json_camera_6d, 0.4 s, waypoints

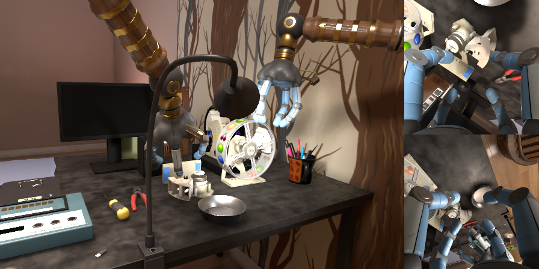R 208 -46 865, -21 98 6, -66 -10 -74, 65, tips 0 -42 179, 42 0 179, 0 42 179, -42 0 179. L -74 69 873, 4 71 71, 12 70 -71, 94, tips 0 57 179, 57 0 179, 0 -57 179, -56 0 179. Camera 383, 3 -98 -19
{"right": {"position": [0.208, -0.046, 0.865], "rotation": [0.721, 0.191, -0.666, -0.662, -0.096, -0.744], "gripper": 0.065, "thumb": [0.000, -0.042, 0.179], "index": [0.042, 0.000, 0.179], "middle": [0.000, 0.042, 0.179], "ring": [-0.042, 0.000, 0.179]}, "left": {"position": [-0.074, 0.069, 0.873], "rotation": [0.992, -0.117, 0.056, 0.122, 0.697, -0.706], "gripper": 0.094, "thumb": [0.000, 0.057, 0.179], "index": [0.057, 0.000, 0.179], "middle": [0.000, -0.057, 0.179], "ring": [-0.056, 0.000, 0.179]}}

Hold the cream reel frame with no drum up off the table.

{"right": {"position": [0.203, -0.046, 0.866], "rotation": [0.725, 0.194, -0.661, -0.655, -0.102, -0.749], "gripper": 0.066, "thumb": [0.000, -0.042, 0.179], "index": [0.043, 0.000, 0.179], "middle": [0.000, 0.043, 0.179], "ring": [-0.043, 0.000, 0.179]}, "left": {"position": [-0.071, 0.095, 0.873], "rotation": [0.996, -0.094, 0.002, 0.065, 0.667, -0.742], "gripper": 0.094, "thumb": [0.000, 0.057, 0.179], "index": [0.057, 0.000, 0.179], "middle": [0.000, -0.057, 0.179], "ring": [-0.057, 0.000, 0.179]}}
